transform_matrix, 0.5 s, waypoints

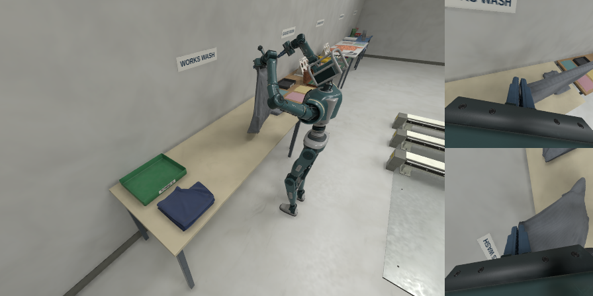R 504 -195 716, 74 -2 -67, -67 1 -74, 2. L 512 222 715, 73 -43 -52, -50 -86 0, 4. Base. Camera -185 1534 1110, 48 -61 -62, -80 -61 -2
right matrix: -0.023 -0.668 0.744 0.504 -1.000 0.012 -0.020 -0.195 0.005 -0.744 -0.668 0.716; gripper: 0.002
left matrix: 0.454 -0.504 0.735 0.512 -0.263 -0.864 -0.429 0.222 0.851 0.001 -0.525 0.715; gripper: 0.004
base: 0.000 0.000 0.000

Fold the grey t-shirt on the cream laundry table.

right matrix: -0.023 -0.695 0.719 0.498 -1.000 0.017 -0.016 -0.193 -0.001 -0.719 -0.695 0.705; gripper: 0.001
left matrix: 0.471 -0.569 0.674 0.508 -0.320 -0.822 -0.471 0.232 0.822 0.006 -0.569 0.704; gripper: 0.006
